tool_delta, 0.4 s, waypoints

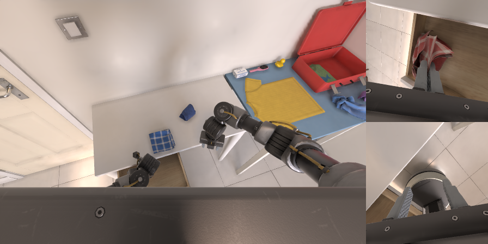R 144 793 309, 6 100 -2, 97 -7 -25, 60. L -246 854 152, -49 86 -15, 82 52 26, 3. Base. Head 0 60. Camera 1625, 0 87 50, 100 0 0

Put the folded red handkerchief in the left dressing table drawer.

R500500500 L506626481492500501502 B500500500
